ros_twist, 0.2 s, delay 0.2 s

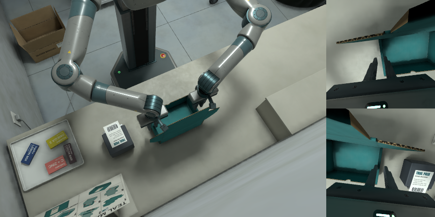R 650 -231 941, 1 0 -100, 2 -100 0, 24. L 646 20 941, 0 0 -100, 2 -100 0, 24. Base. Camera 971 -382 2084, -31 19 -93, 42 91 5

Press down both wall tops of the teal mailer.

right_twist: {linear: {x: -0.003, y: 0.002, z: -0.002}, angular: {x: 0.00, y: 0.00, z: 0.00}}
right_gripper: {position: 0.024}
left_twist: {linear: {x: 0.002, y: 0.003, z: 0.001}, angular: {x: -0.02, y: -0.02, z: 0.00}}
left_gripper: {position: 0.024}
cmd_vel: {linear: {x: 0.000, y: 0.000}, angular: {z: 0.00}}
